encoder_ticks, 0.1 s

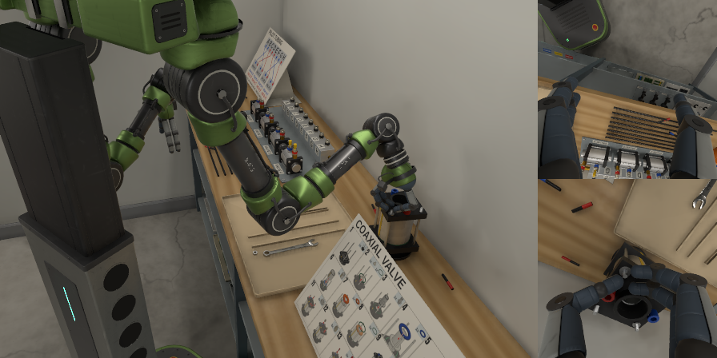R joints 20 18 100 -39 -101 -120, 522 -453 1032, 0 1 -100, 6 100 1, 7, tips 0 -14 129, 12 13 131, -12 8 129. L joints 7 -6 131 -34 -99 -135, 414 320 1041, 0 0 -100, 42 91 0, 126, tips 0 75 145, 12 -74 147, -12 -74 147. Torso joints 735. Base. Camera -461 -785 1780, 66 51 -55, 61 -79 1
2276,2254,3180,1608,895,684,7,0,-14,129,12,13,131,-12,8,129,2124,1983,3533,1666,921,514,126,0,75,145,12,-74,147,-12,-74,147,735,0,0,2048

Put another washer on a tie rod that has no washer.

2248,2256,3209,1606,878,659,20,0,-20,129,12,19,131,-12,17,130,2125,1983,3533,1666,921,514,126,0,75,145,12,-74,147,-12,-74,147,735,0,0,2048
